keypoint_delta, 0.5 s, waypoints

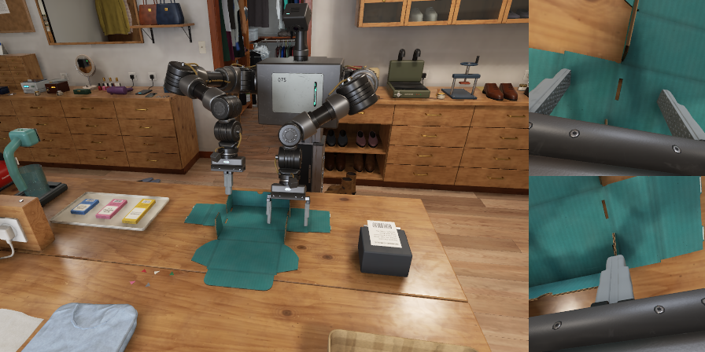R -144 561 979, -5 97 -25, -99 0 16, 0. L 54 620 872, -7 91 -41, -99 0 16, 110. Base. Camera 638, -2 46 89, 100 3 0

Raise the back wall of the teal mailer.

R497507490501501501501501501 L502523512492489477501489476 B500500500
